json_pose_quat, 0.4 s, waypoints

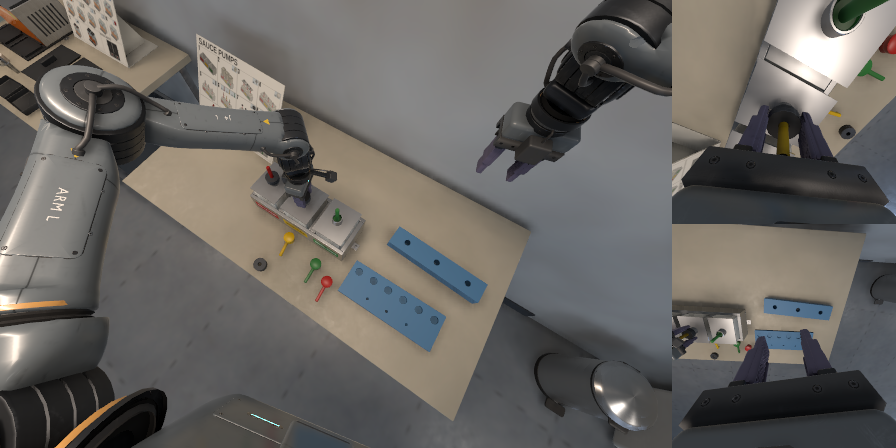R 570 -181 459, 1 0 -100, -2 -100 0, 46. L 526 229 167, 0 0 -100, -100 -3 0, 43. Base. Head 19 69. Camera 213 18 868, 35 12 -93, 32 -95 0
{"right": {"position": [0.570, -0.181, 0.459], "rotation": [0.001, -1.000, 0.008, -0.003], "gripper": 0.046}, "left": {"position": [0.526, 0.229, 0.167], "rotation": [0.001, -0.717, 0.697, 0.000], "gripper": 0.043}, "base": [0.000, 0.000, 0.000], "head": [0.330, 1.197]}

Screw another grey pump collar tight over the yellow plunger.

{"right": {"position": [0.570, -0.180, 0.459]}, "left": {"position": [0.527, 0.230, 0.166], "rotation": [0.001, -0.405, 0.915, 0.000], "gripper": 0.033}, "head": [0.329, 1.195]}
